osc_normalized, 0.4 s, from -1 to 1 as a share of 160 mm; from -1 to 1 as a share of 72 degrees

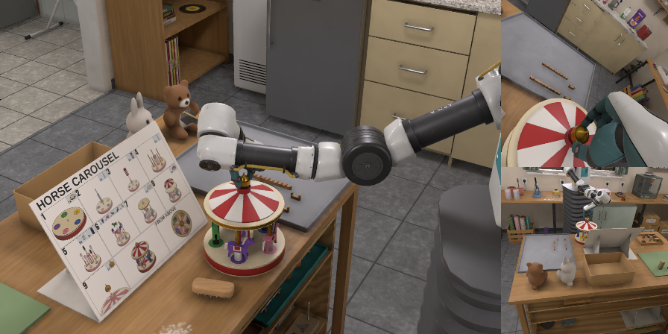R 567 -252 1016, 0 0 -100, -47 -89 0, 13, tips 15 28 125, 15 66 125, 7 45 63, -10 42 56, -22 42 51. Base. Camera 305 999 1860, 16 -83 -54, -98 -19 0

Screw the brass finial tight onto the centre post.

[0.001, -0.004, -0.005, 0.002, 0.001, 0.118, 0.57, -0.009, -0.108, 0.018, -0.009, 0.099, 0.019, 0.000, -0.003, 0.007, 0.000, 0.000, 0.000, 0.000, 0.000, 0.000, 0.000, 0.000, 0.000]
